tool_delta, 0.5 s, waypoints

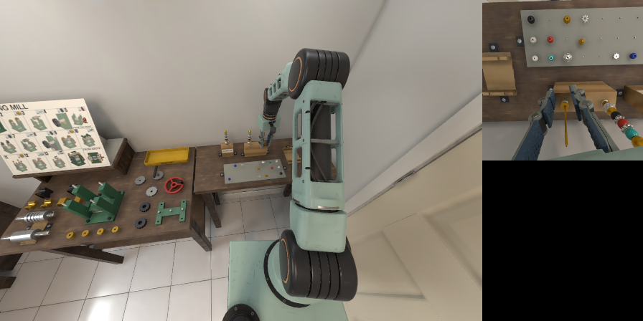R 131 638 621, 0 100 0, -93 0 -36, 30. Base. Camera 734, 0 79 62, 100 0 0

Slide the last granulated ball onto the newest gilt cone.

R558528540500500500501 B500500500
